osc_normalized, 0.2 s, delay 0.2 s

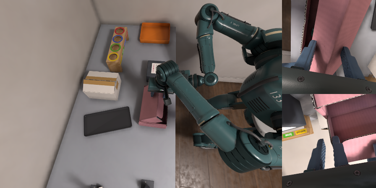R 494 -60 130, 94 -2 -33, 4 100 3, 16. L 534 26 161, 8 -1 -100, 100 0 8, 47. Base. Camera 560 298 756, 9 -41 -91, -99 -11 -5

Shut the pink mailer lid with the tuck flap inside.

[-0.011, -0.224, 0.055, -0.061, 0.012, 0.021, -0.01, -0.060, 0.002, -0.077, 0.002, -0.213, 0.004, 0.16, 0.000, 0.000, 0.000]
